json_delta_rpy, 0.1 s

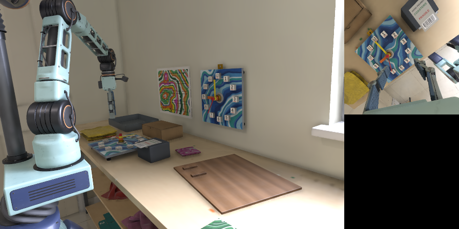R 342 337 208, 0 0 -100, -41 -91 0, 80. Base. Camera -68 -820 404, 54 82 -18, 83 -56 -7

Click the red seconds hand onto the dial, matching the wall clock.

{"done": true}
